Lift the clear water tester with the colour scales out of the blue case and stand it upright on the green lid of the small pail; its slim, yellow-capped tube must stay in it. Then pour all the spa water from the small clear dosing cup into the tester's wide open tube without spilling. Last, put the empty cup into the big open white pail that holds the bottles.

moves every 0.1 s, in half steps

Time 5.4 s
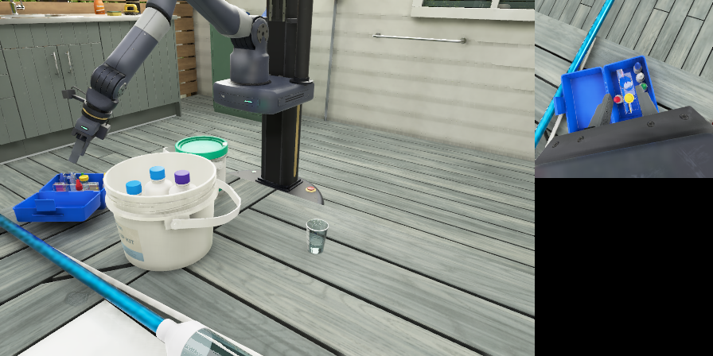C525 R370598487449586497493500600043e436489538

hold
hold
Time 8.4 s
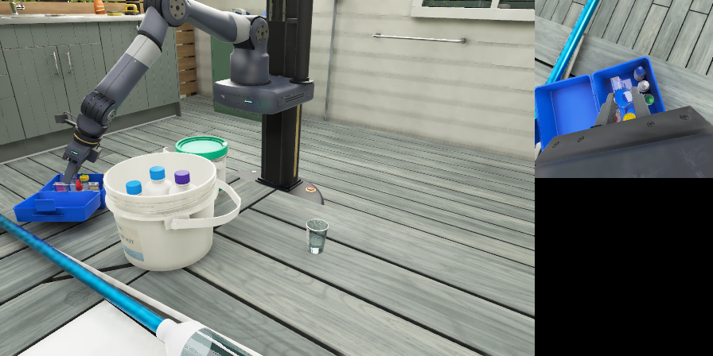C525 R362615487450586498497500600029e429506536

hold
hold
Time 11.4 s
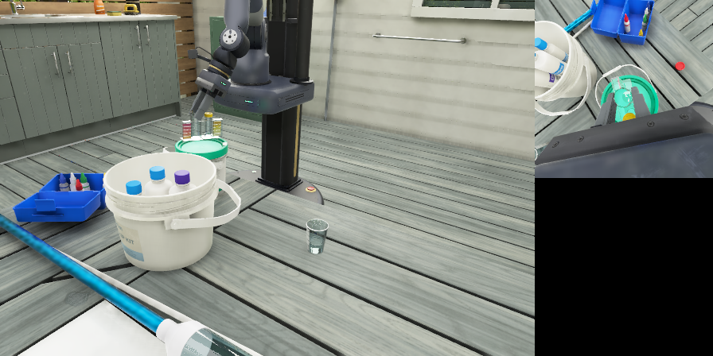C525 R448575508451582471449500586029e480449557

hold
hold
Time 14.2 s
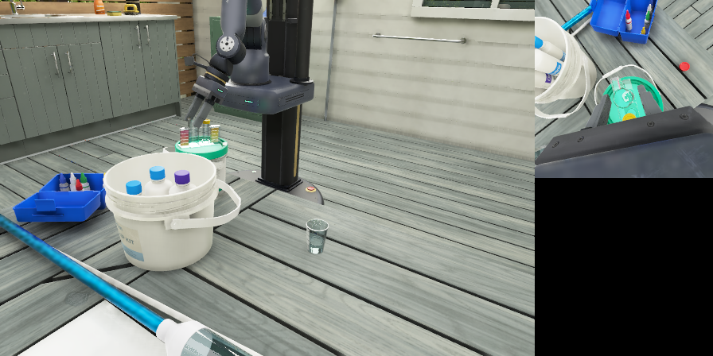C525 R446579505452583471448500585055e478452553

hold
hold
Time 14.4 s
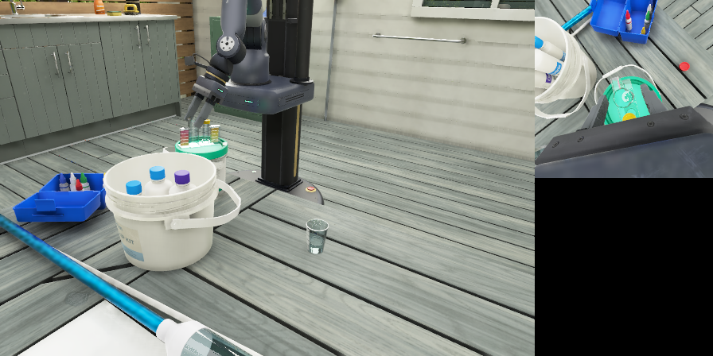C525 R446579505452583471448500585060e478452553

hold
hold
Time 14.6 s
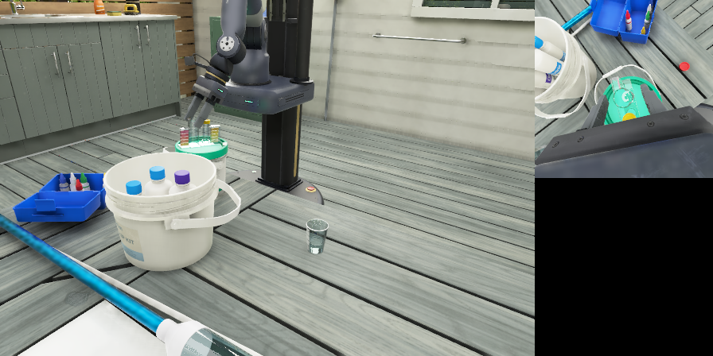C525 R446579505452583471448500585060e478452553

R500480500
R502458498
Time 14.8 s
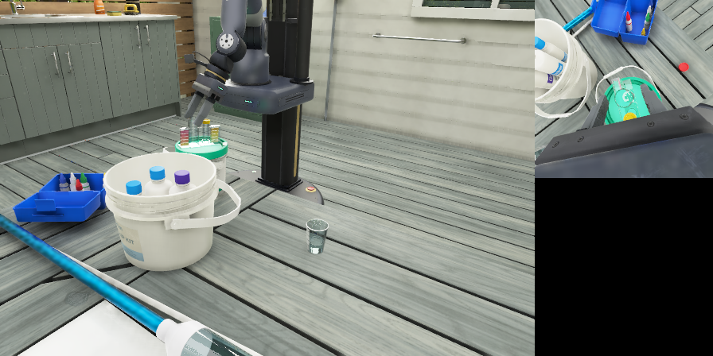C525 R446576505452583471448500585060e478451554

R519446485500494500500
R542448466502486498500
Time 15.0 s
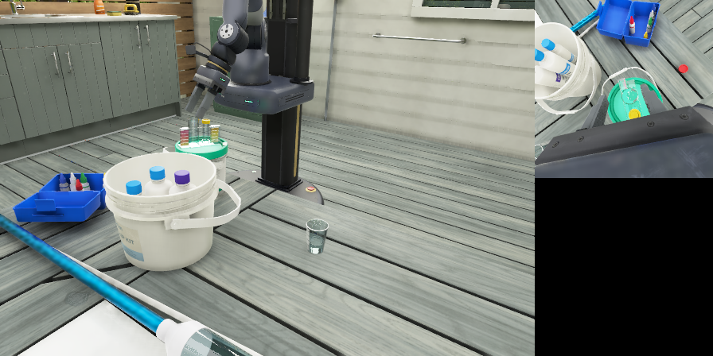C525 R448572504453583470446500584060e479448559

R569470444504478498500
R588500431506472498500
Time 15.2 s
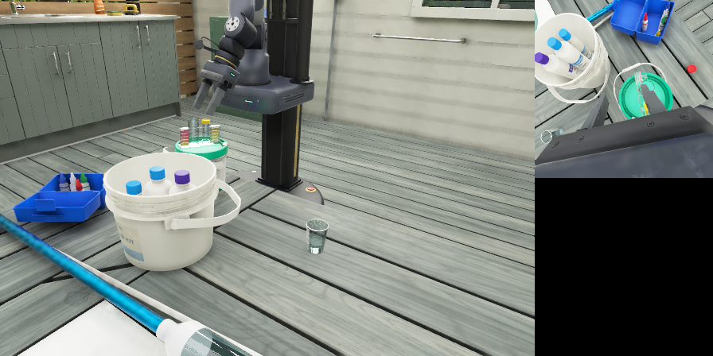C525 R458568496457584467438499578060e482447561

R594522429506472498500
R594530429504474496500
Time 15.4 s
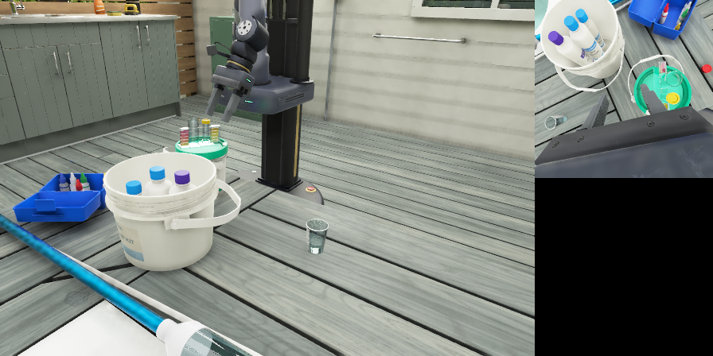C525 R468571488461585465430498571060e487450556

R594536429504474496500
R596540429504474496500
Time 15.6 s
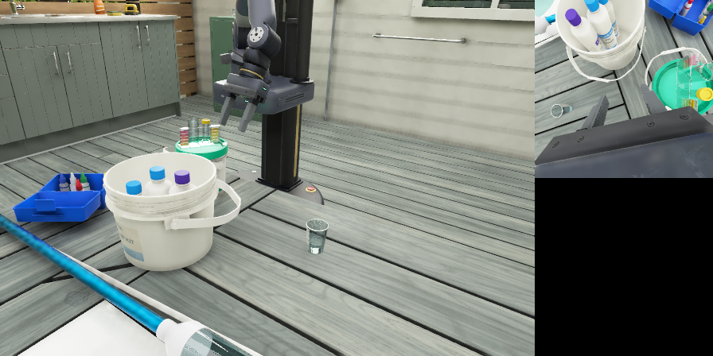C525 R479575480466586463423497564060e491454551

R594542431504474496500
R593542435502474496500
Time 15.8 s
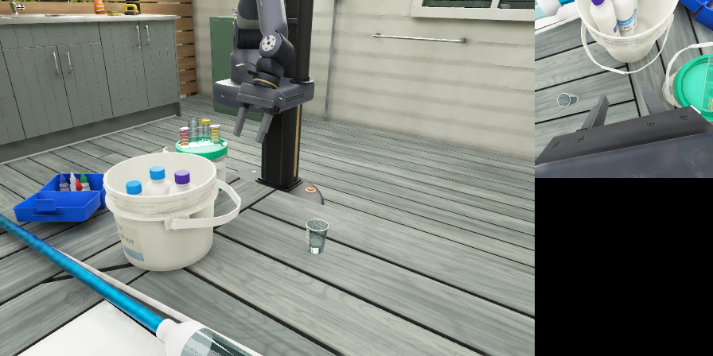C525 R489580472471588461418497556060e496459545

R593544435502474496500
R591546435504474496500
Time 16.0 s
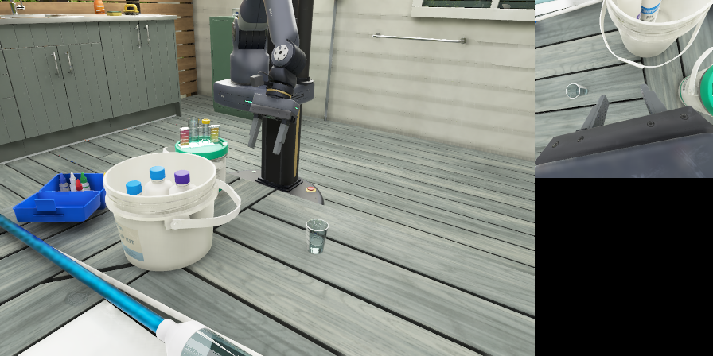C525 R500585465476588460412498548060e500465540

R593550433504474496500
R591548435504476496500
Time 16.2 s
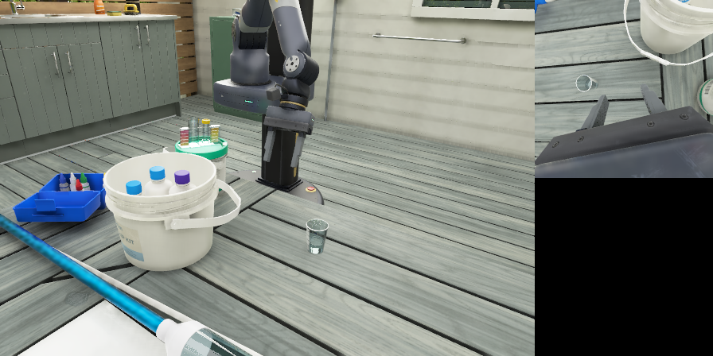C525 R510591458481589460408498539060e505472536

R591552435504476496500
R587552439502476496500
